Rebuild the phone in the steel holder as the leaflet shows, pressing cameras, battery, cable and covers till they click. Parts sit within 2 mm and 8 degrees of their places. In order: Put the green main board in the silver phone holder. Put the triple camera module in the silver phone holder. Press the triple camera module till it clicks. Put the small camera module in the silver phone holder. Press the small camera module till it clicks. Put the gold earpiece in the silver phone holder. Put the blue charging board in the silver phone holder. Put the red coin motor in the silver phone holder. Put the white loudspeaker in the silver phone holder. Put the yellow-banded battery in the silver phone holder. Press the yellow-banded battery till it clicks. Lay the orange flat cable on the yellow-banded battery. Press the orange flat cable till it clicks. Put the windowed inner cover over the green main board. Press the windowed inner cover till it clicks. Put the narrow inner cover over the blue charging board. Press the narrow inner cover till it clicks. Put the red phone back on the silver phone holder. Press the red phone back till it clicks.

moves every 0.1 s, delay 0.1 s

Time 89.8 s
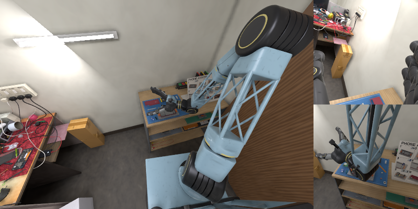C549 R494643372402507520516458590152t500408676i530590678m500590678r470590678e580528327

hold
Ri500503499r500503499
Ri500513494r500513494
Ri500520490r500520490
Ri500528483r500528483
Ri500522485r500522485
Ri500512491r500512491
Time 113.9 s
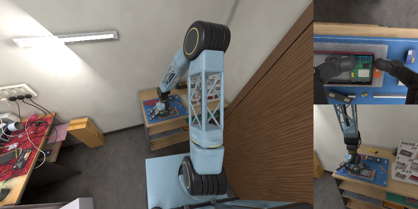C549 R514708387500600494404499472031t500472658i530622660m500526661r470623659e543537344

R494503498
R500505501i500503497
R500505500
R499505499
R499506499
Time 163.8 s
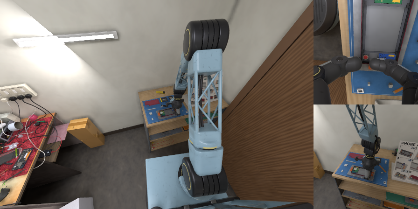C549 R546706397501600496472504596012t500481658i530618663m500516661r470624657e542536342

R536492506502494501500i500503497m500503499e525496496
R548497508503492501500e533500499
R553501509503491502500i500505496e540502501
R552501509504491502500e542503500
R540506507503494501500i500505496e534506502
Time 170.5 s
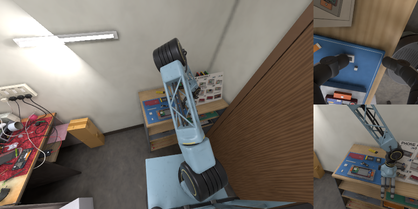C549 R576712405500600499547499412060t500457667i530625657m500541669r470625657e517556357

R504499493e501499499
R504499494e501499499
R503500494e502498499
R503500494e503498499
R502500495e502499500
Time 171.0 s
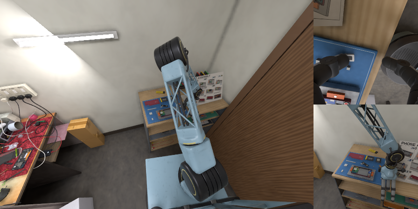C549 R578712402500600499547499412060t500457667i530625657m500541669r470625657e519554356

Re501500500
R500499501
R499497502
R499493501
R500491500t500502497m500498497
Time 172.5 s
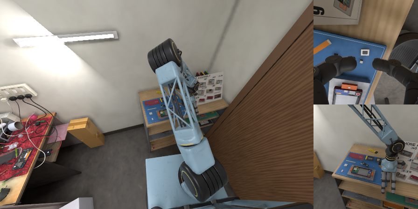C549 R574706409502600494547494412025t500473658i530625657m500521660r470625657e512556355

R499516500t500504500
R500510500t500500499i500499501m500497499
R501504499t500503497i500494505m500491496r500495504
Rt500502500i500500501m500499500r500501500e497502501
Ri500501499m500502501r500501499
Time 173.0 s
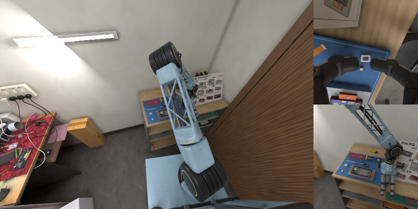C549 R575712408502600494547494412015t500477657i530622659m500515658r470622659e512560358

hold
hold
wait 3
R499505500
R499509499
R499509499
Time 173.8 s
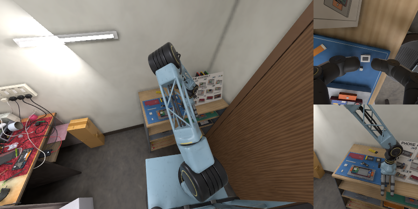C549 R575713408502600494547494412018t500478658i530624657m500519660r470624657e512561359

R500504500
R500501500
hold
Rt500502500m500498500
Rt500505500m500495500
hold
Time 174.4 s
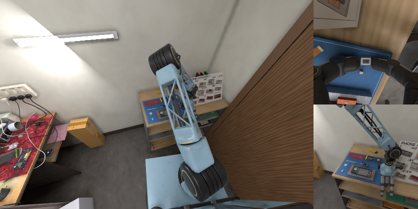C549 R574715408502600494547494412018t500478658i530624657m500519660r470624657e512562359

Rt500504500m500495500
Rt500499500m500499500
Rt500501498i500497502m500496497r500497503
Ri500493506r500494505
Rt500503499i500492506m500495498r500493506
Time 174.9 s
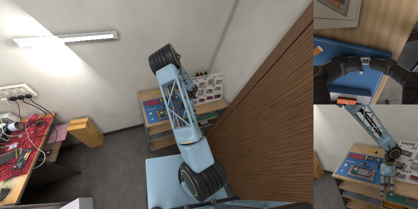C549 R574715408502600494547494412012t500481658i530624658m500516660r470624657e512562359

Rt500503499i500493505r500492506
Ri500492506m500496499r500492506
Rm500496498r500492506
Ri500495504r500492505
R500499500i500494504r500494504
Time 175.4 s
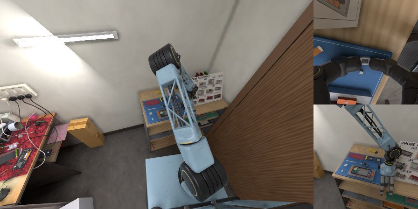C549 R574715408502600494547494412011t500481658i530613666m500515660r470613666e512562359

R500497500t500502499i500496502m500497498r500497502
R500492500i500499501r500501500
R500488500i500502499r500502499
R500481500r500502498
R499475499500499500500i500502499m500497499r500502498
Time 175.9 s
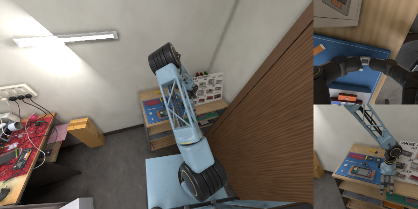C549 R574712408502600494547494412011t500481658i530609669m500515660r470609669e512560358

R495475498500493500500i500502498
R489480497500485500500
R481490496500474499500
R475497494500466500500i500502499r500501499
R471500493500462500500
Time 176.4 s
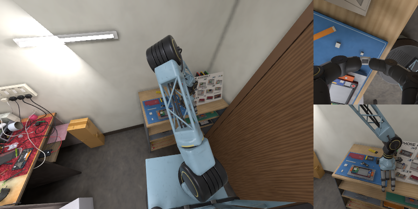C549 R570702407504600496565494424011t500481658i530611667m500515660r470611667e511551350

R472500493500462500500r500501499
R471500493500462500500r500501500
R471499494500462500500
R472499493500462500500
R473500493500464500500e505489489
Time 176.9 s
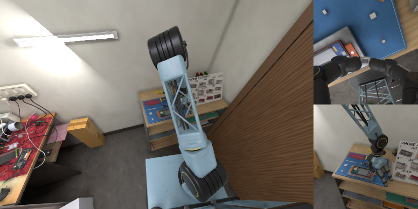C549 R555702403506600499599494485011t500481658i530613666m500515660r470613666e513542342

R479501495499472501500e504493493
R486503497499482501500
R494509499500491500500
R498515499
R500515500
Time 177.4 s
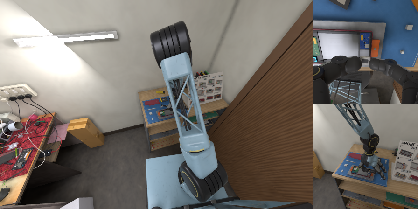C549 R545703401505600501596495529011t500481658i530613666m500515660r470612667e515539339

R500511500
hold
R500501500
hold
hold
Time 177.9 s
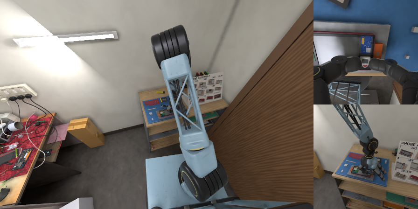C549 R545708401505600501596494529011t500481658i530613666m500515660r470612667e515542342

hold
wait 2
R500502500
R500504500
hold
hold
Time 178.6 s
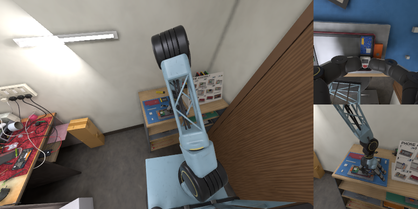C549 R545709401505600501596495529011t500481658i530613666m500515660r470612667e515542343

hold
Rt500501499m500499499
Rt500500501m500499500
Rt500499500m500501500
hold
Rt500498500i500502498m500503500r500502498
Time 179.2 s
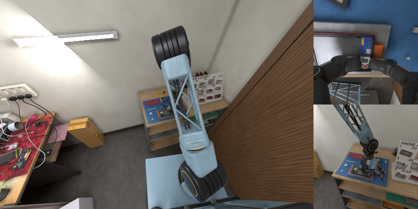C549 R545709401505600501596495529012t500480659i530613666m500516660r470612667e515542343

Ri500507495m500503500r500507495
Rt500499500i500509493r500509493
Ri500508493r500509493
R500499500i500506495
R500495500r500504497
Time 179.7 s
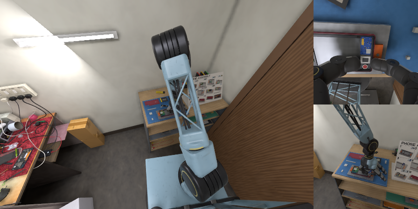C549 R545709401505600501596495529016t500479658i530621660m500519660r470622660e515542343

R500494500
Rr500501499
hold
hold
R501496500
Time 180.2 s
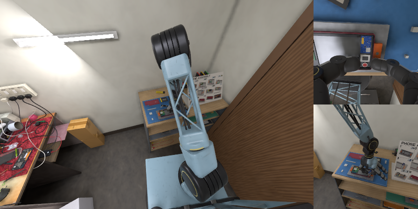C549 R545708401505600501596495529017t500479658i530624657m500519660r470624657e515542342

R501491500t500499500m500501500
R500485500t500495500m500505500
R499482501t500492500m500508500
R495485508t500489500m500511500
R491490517500500501500t500488500m500511499
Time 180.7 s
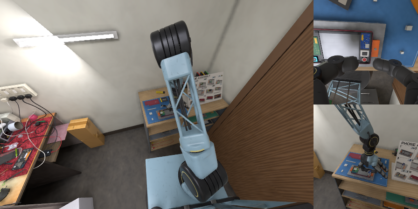C549 R545701402505600501596495529027t500474658i530624657m500524661r470624657e515539338

R485496529t500488504m500512504
R480498538500500501500t500488510m500512510
R477500542499500501500
R477500543t500495506
R478500543500500501500
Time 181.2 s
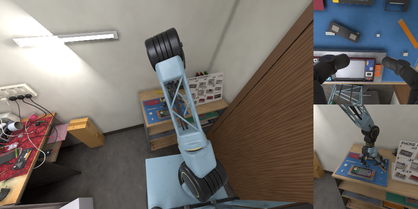C549 R534699421504600500596496529061t500457668i530624657m500541670r470624657e509546344

R478500543500500502500t500499501
R478500543t500500499
R479501541501500502500
R483504532
R489508521
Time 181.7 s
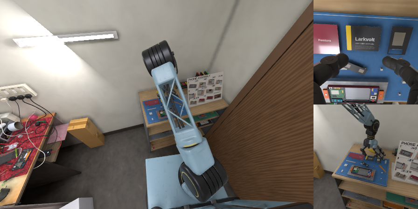C549 R524700441502600499596499529062t500456668i530624657m500541670r470624657e506556352

R495514510
R498517503
R501515499
R501510499e497506503
R500504500500500500500
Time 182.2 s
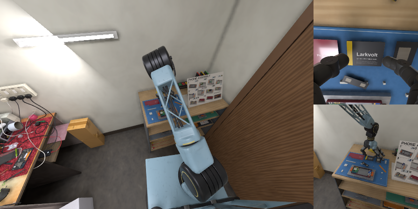C549 R522707445501600500596499529061t500457668i530624657m500541670r470624657e505563357

hold
R500500500
hold
hold
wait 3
R501505500
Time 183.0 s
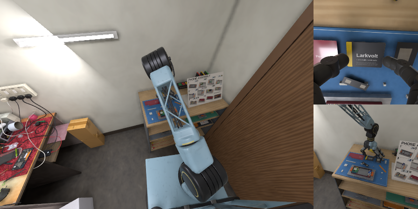C549 R522708445501600500596499529061t500457668i530624657m500541670r470624657e504564357

R501510500499500500500
R501510500
R500505501
hold
Rt500499501
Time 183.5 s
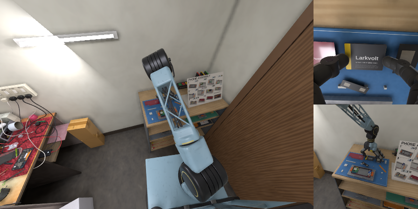C549 R522711445501600499596499529061t500457667i530624657m500542670r470624657e504566359

R500502500t500501498m500498497
Rt500505493m500495492
hold
Rm500499501
Rt500503502i500499501m500495501r500499501
Rt500501504i500495505m500491500r500494505
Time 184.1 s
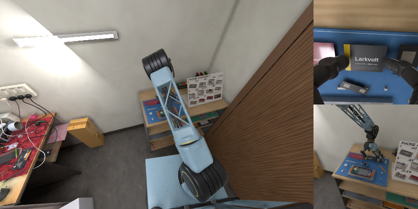C549 R522711445501600499596499529060t500459662i530624657m500542665r470624657e504567359

Rt500500505i500493506r500493506
Rt500502502i500493506r500492506
Rt500504501i500495504m500493498r500492506
Rr500492506
Ri500499501r500492505
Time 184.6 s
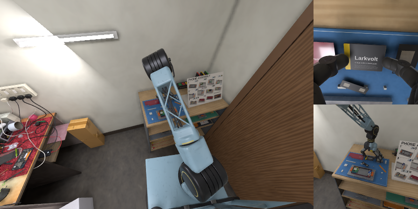C549 R522711445501600499596499529059t500457667i530616665m500540666r470615664e504566359

hold
R500500500m500494499r500496503
R500498500r500497502
R500494500
R500488500
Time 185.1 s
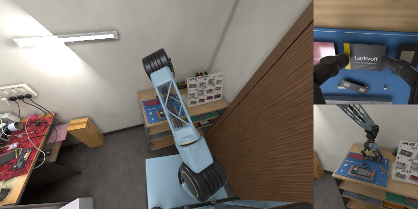C549 R522710445501600499596499529059t500457667i530614666m500539666r470607670e504566359

R500480499
R500476498
R502482489
R505491478
R509498463
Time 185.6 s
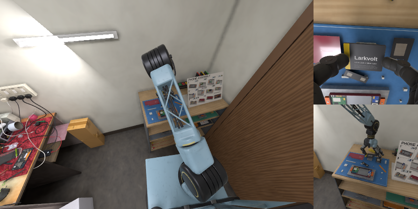C549 R522701442501600499596499529059t500457667i530614666m500539666r470605671e505558353

R511499451
R513500445
R513500444
R512500445
R511501447
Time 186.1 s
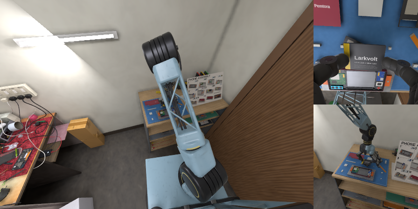C549 R529701416501600500596499529059t500457667i530614666m500539666r470605671e509543341

R508506459500500500500
R506512473
R504513487
R501510496
R500505501
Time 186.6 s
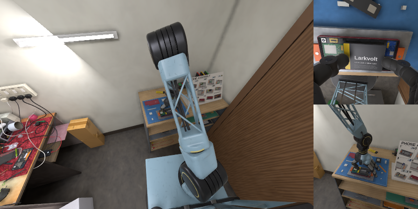C549 R532705400501600500596499529059t500457667i530614666m500539666r470605671e512540338

hold
hold
hold
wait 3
R501502500499500502500e502502503
R502503501499500503500e508502506
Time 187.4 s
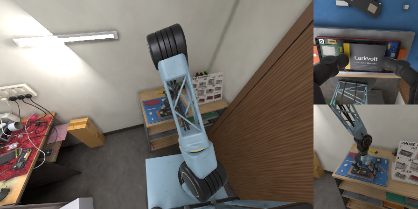C549 R532706400501600500596499529059t500457667i530614666m500539666r470605671e512540339

R502503501e508501505
R501501500500500501500e504500502
Rt500504498i500499500m500496499e501500501
hold
Rt500503499m500497500
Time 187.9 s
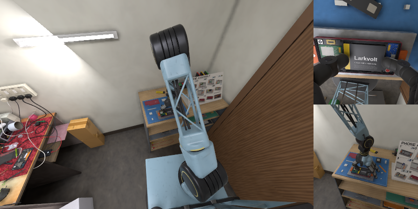C549 R533707400498600499596502529059t500457667i530613666m500539666r470605671e514541341

R500499500t500501500m500499500
R500498500t500500501i500499501m500500501
R500495499t500499502i500498502m500501501
R500492499t500498503m500502502
Rt500499501i500505496m500502503r500507495
